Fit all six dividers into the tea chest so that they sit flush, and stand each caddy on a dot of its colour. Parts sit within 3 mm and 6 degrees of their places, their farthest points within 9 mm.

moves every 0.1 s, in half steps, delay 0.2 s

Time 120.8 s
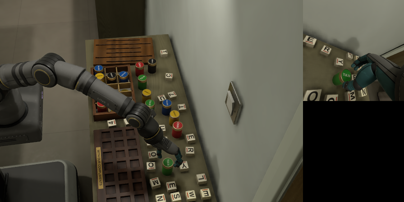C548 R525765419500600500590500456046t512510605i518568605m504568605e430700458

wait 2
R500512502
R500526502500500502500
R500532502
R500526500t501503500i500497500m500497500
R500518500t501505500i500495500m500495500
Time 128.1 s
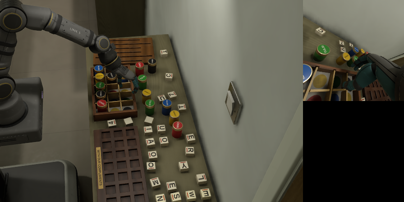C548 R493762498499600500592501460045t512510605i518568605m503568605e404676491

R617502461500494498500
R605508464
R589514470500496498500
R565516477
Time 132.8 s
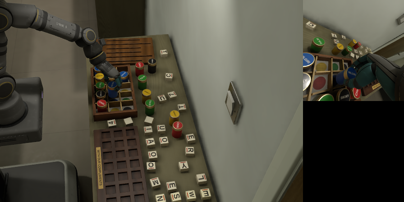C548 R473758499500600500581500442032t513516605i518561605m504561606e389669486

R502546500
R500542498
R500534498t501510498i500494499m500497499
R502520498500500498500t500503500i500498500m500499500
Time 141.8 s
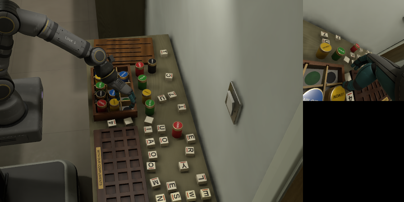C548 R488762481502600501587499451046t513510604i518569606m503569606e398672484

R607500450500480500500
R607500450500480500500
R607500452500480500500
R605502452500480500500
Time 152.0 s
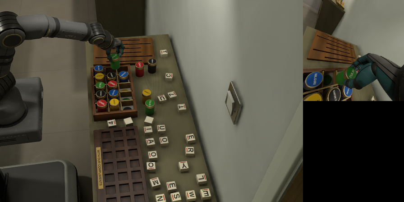C548 R471753535500600500560500580032t513516604i519561606m503560606e401672471

R496516500
hold
R502502500
hold
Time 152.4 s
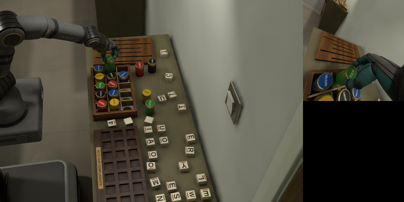C548 R467757536500600500559500581032t513516604i519561606m503560606e401672471

hold
hold
R500516498
R502534498502500500500
R502546498
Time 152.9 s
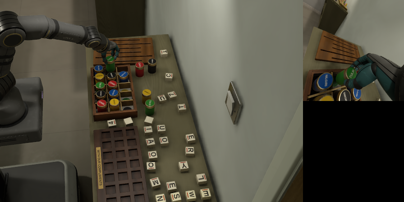C548 R468757536500600500559500581032t513516604i519561606m503560606e401672471

R502546498
R500540498
R500532500t501510498i499493498m500497499
R500520498t500503500i500498500m500499500
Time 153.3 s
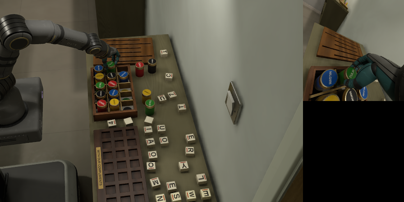C548 R468766536499600501559499581032t513516604i519561606m503560606e405674470

R500510500t500499500i500501500m500501500
Rt500499500i500501500m500501500
R500500498t500499500i500502500m500502500
R502490498t500498500i500502500m500503500
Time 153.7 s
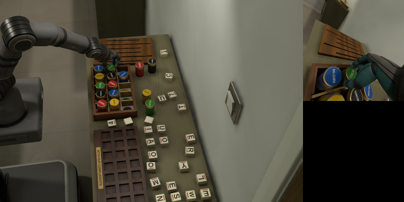C548 R468769536500600501559499581035t512514605i519562606m503562606e408676470

R504480500500498500500t500495500i500507500m500506500
R518466502500494500500m500506500
R538460507500488500500t500498500i499504500
R564468511500482500500
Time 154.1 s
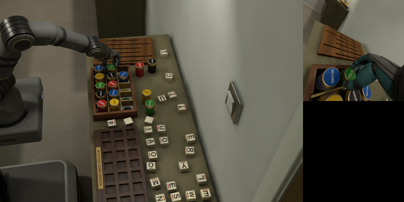C548 R469766536500600501558499582045t512510605i519568606m503567606e407675470

R584482516500480500500
R596494518500480498500
R596500518498480498500
R588508516498480498500
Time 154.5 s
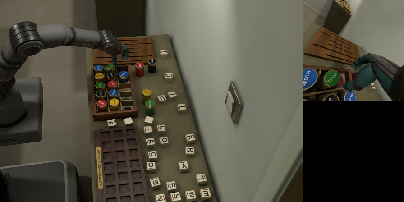C548 R482762539499600501548500588046t512510605i518569606m503569606e417682470

R574514514500482498500
R554514509500486498500
R536512505
R518506502
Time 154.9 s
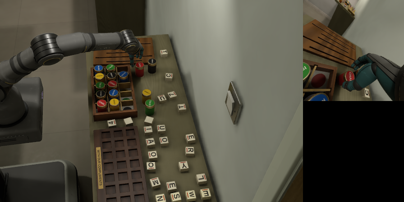C548 R495764542500600500538500593046t512510605i518569606m503569606e426692473

hold
hold
hold
R500512498
R500524498
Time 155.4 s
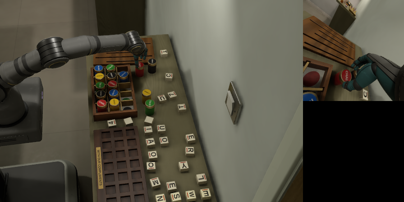C548 R499765543500600500536500593046t512510605i518569606m503569606e430697474

R500530498
R500526500502498500500t500504500i500498500m500497500
R500518500t500506500i500496500m500494500
R500510500i500495500
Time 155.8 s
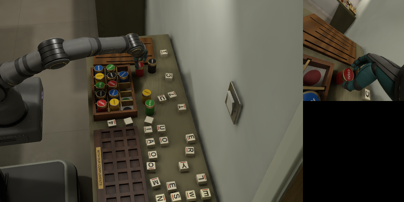C548 R499769543501600500536500593046t512510605i518569606m503569606e431699474

Rt500505500i500495500m500494500
Rt500504500i500494500m500494500
Rt500499500i500493500m500494500
R500498498t500503499i500497499m500499499
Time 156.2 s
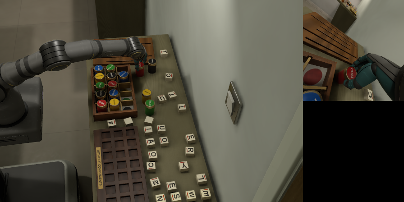C548 R499771543500600501535499594036t512515605i518564606m503563606e431700474

R500490498t501509499i500496499m500499499
R498478498t501515497i500495498m500498498
R496454498500502500500i500493499
R488434496500506500500t501514497i500491498m500495498
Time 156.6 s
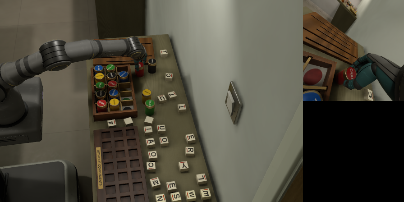C548 R499771543500600500535499594033t512515605i518562606m503560605e431699474

R466428491500514500500t501512498m501495499
R442436485500524502500i499490498
R424462480500530502500
R420488478500530502500
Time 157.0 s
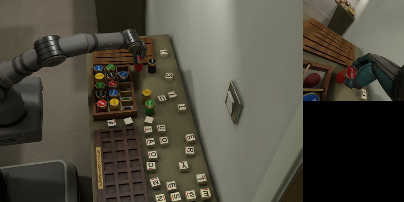C548 R496761542501600500539499592032t513517604i518562605m503560605e427693473

R436506483500524500500
R456510487500518500500
R478506493
hold
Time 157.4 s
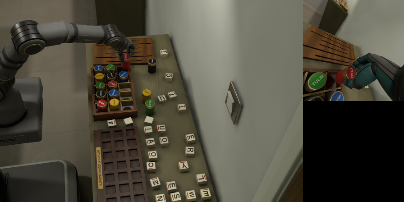C548 R483757538500600500555499584032t513516604i518562605m504560605e413679471

hold
hold
R502518500498500502500
R502534500
R504546500
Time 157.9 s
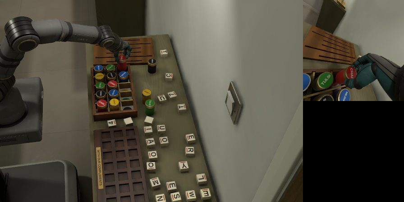C548 R480757538500600501558499581032t513516604i518562605m504560605e410677472

R502546498
R502540498
R500532498t501510498i500493499m500497499
R500520498t500503500i500498500m500499500
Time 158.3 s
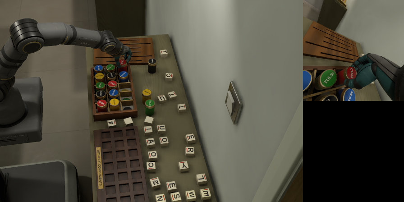C548 R481765538499600500558501581032t513516604i518562605m504560605e414680472

R500510498t500499500i500501500m500501500
Rt500499500i500501500m500501500
Rt500498500i500502500m500502500
R502490500t500498500i500502500m500503500
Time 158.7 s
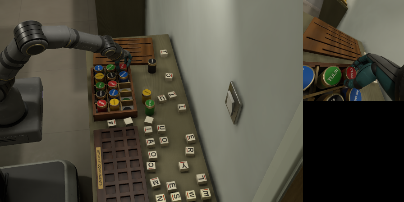C548 R481769538500600500558501581034t512515605i518563606m504561605e416681473

R504478500t500495500i500505500m500507500
R520464506500504500500
R538460511t500497500
R564468521500506500500
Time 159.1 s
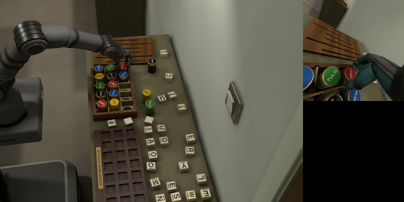C548 R481768538500600500558501581040t512512605i518566606m503565605e416681473

R583482526500506500500
R597496532500508498500
R601502532500508498500
R591508530500508498500
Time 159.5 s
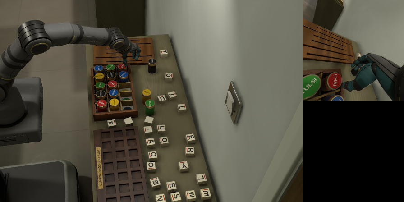C548 R491762541499600500561501579046t512510605i518568605m503569605e419684477

R577514524500506498500
R556516517
R536512511500504498500
R518506504
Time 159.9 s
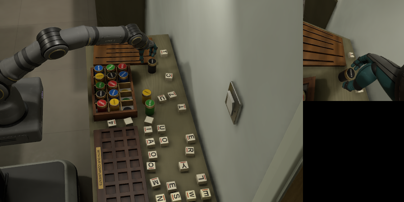C548 R508763547499600499565501576046t512510605i518568605m503569605e429697485

hold
R502500498502500500500
hold
hold
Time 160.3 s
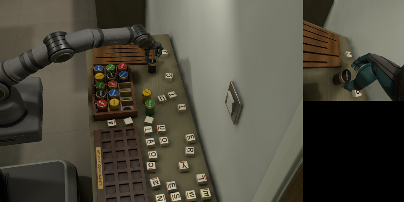C548 R512765549500600499566501575046t512510605i518568605m503569605e431703488

R498512500
R498524500
R498530498500498498500
R500524498t501504500i500497500m500497500
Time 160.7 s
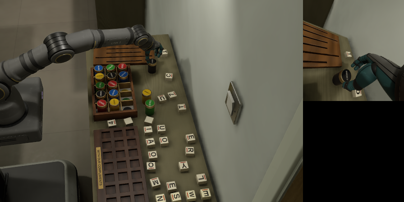C548 R512766549500600500566500575046t512510605i518568605m503569605e432703488

R500516498t501506500i500495500m500495500
R500508500m500495500
Rt500505500i500495500m500495500
Rt500504500i500494500m500495500
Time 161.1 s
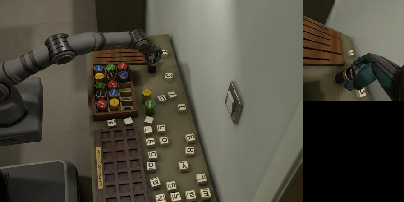C548 R512771549501600500565500576039t513513605i518565606m503565605e432704487

R500500498t500499500i500499500m500495500
R500498498t500501500i500498500m500499500
R500490498t500507499i499496499m500499499
R500478498t501512498i499493499m500498499
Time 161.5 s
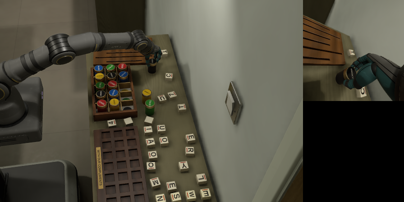C548 R512771549501600500565500576035t513514605i518562606m503561606e432704487

R498456496t501512498m500497499
R494440490t501512498i500492498m500496499
R487438468i500491498
R477448441t501512498
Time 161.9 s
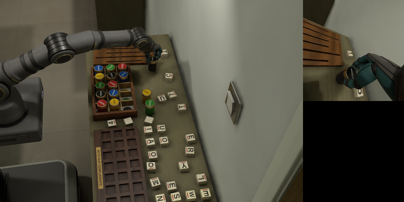C548 R512766548501600500565500576033t513516605i518562606m503561605e432703487

R464468413
R456484395t501514497m500496499
R453494385500500502500
R451498383
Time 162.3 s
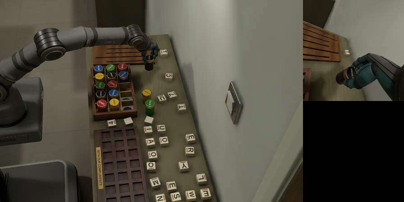C548 R508758537501600500565499576032t513516605i518561605m503561605e427693480

R451500383e450462423
R451500383
R453500383
R453500385
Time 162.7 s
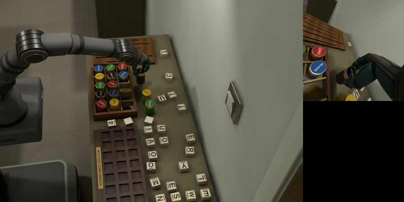C548 R499758516501600500565499576032t513516604i518561605m503561605e418684466

R456500397
R464498413
R473500437
R483500458
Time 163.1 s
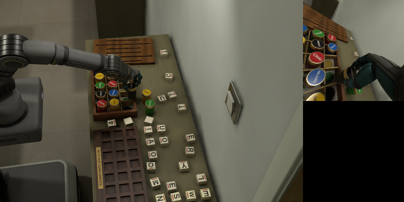C548 R490758495501600500565500576032t513516604i518561605m503561605e408679454

hold
R498500492
hold
hold
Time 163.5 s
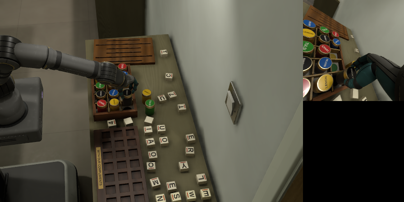C548 R487758488500600500565500576032t513516604i518561605m503561605e403678451

hold
R502516500
R502532500
R502544500
R500544500
R500540502
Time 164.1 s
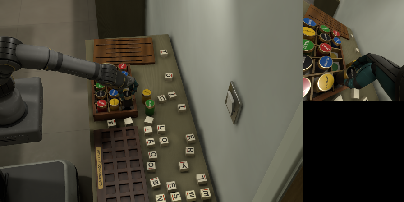C548 R487760488500600500565500576032t513516604i518561605m503561605e405679450

R500532500t500510498i500493499m500497499
R500520500t500503500i500498500m500499500
Rt500499500i500501500m500501500
R500502500t500499500i500501500m500501500
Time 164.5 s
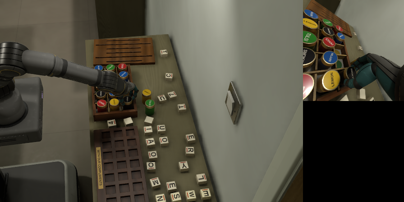C548 R488768488500600500565500576032t513516604i518561605m503561605e408682448

Rt500499500i500502500m500502500
R502492500t500498500i500502500m500503500
R504480500t501495500i500505500m500506500
R518466498t500495500
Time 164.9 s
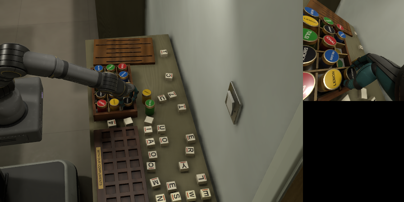C548 R487769488500600500565500576036t512514605i518564606m503563605e408682448

R538460497t500497500
R564468495
R582484496
R584502496
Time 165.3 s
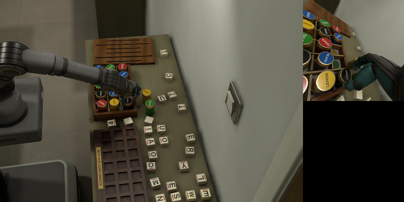C548 R490764488500600500565500576045t513510605i518568606m503568605e408681449

R576512498
R556516497500502498500
R536514499
hold
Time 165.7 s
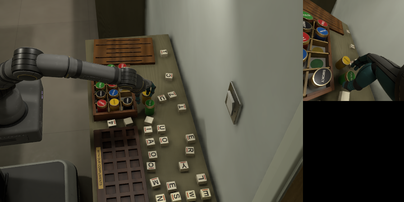C548 R505763488499600500565500576046t513510605i518568606m503568605e419689451

R506502500
hold
hold
R500512498
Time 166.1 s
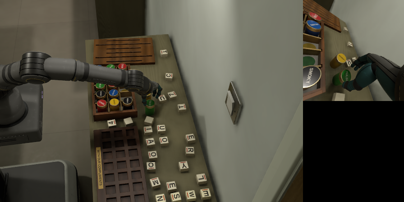C548 R510765488500600500566500575046t513510605i518568606m503568605e422693452

R500524498
R500532498
R500526500t500504500i499497500m501497500
R500518500t500506500i499495500m501495500
Ri500495500m500495500
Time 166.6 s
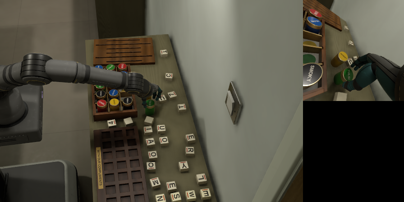C548 R510769487500600500566500575046t513510605i518568606m503568605e423694451

R500504500t500505500i500494500m500495500
Rt500504500i500494500m500495500
Rt500499500i500499500m500495500
R500498498t500501500i500498500m500499500
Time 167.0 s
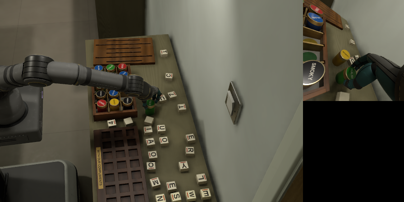C548 R510771488500600500566500575035t513515605i518563606m504562605e424695451

R500490498t500507499i500495499m500499499
R498478500t501512498i500492498m500499499
R496454502m500498499
R490434506m500497499
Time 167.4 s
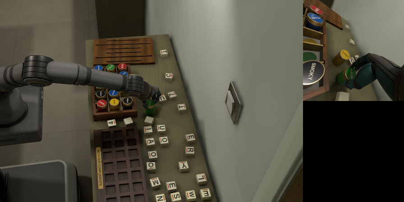C548 R510769487500600500566500575033t512515605i518561606m504561605e423694451

R468420519
R441420535
R415436548
R403460554t501512498i499491498
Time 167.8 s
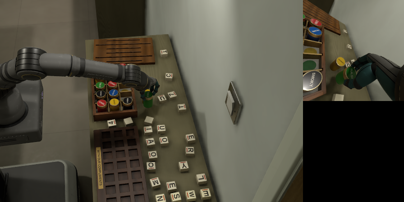C548 R506758490501600500566499575032t512516605i518561605m503560605e419689452

R411490548500498502500t501513497m500496499
R431514538t501514497i499490498
R458526521
R480530512
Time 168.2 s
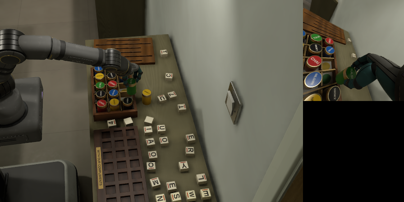C548 R490752498501600500566500575032t513516604i518561605m503560605e406677456

R494522504
R498516502
hold
hold
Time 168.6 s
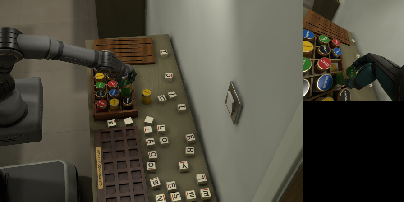C548 R486757501500600500565500576032t512516604i518561605m503560605e404676457

R502500498
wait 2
R502516498
R502534498502500502500
R502546500
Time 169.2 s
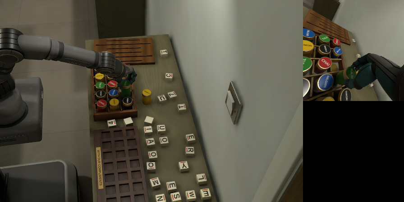C548 R486758501500600500565500576032t512516604i518561605m503560605e405676456

R502546500502500502500
R500540500
R500532498t501510499i500492499m500497500
R500520500t500503500i500497500m500499500
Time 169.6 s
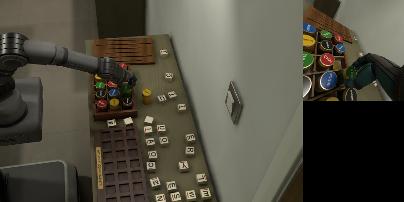C548 R486766501499600501565500576032t512516604i518561605m503560605e409680454

Rt500499500i500501500m500501500
R500502500t500499500
R500500500t500499500i500502500m500502500
R502492500t500498500i500503500m500503500
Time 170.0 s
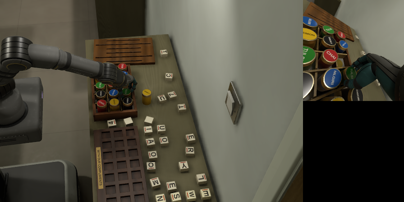C548 R486769501499600501565500576035t512514605i518562606m503561605e410681454

R504480500t500495500i500506500m500507500
R518466500
R534460501t501498500
R558468501498502500500
R576486502498502498500
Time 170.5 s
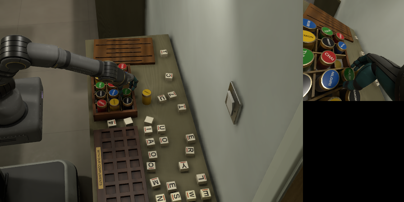C548 R488765501499600501565500576045t512510605i518568606m503568605e410680455

R580502504
R572512504
R552514501498500498500
R532514501
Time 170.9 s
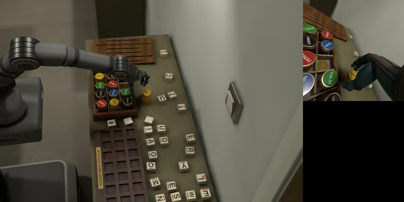C548 R499763501499600500566500575046t513510605i518569606m503568605e416684457

R516508500
hold
hold
hold
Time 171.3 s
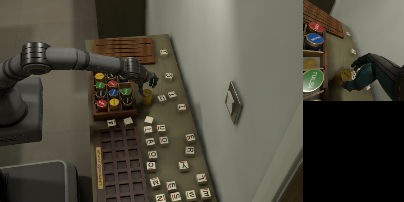C548 R506765502500600499566501575046t513510605i518569606m503568605e422689459

R500512500
R498524500502500500500
R498530500
R500524500t500504500i500497500m500497500
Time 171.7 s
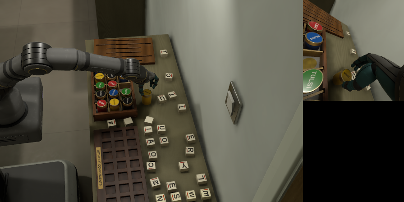C548 R507767502500600500566500575046t513510605i518569606m503568605e423690458

R500516500t500506500i500495500m500495500
R500510500m500495500
Rt500505500i500495500m500495500
Rt500504500i500494500m500495500
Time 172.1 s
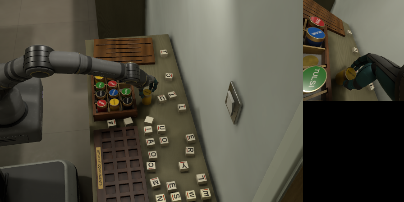C548 R507771502500600500566500575037t513514605i518565606m503564605e424692458

Rt500499500i500499500m500495500
Rt500502499i500498499m500499499
R500490498t500508499i500495499
R498478500t501514497i500493498m500498499
R494454502t501514498i500492499
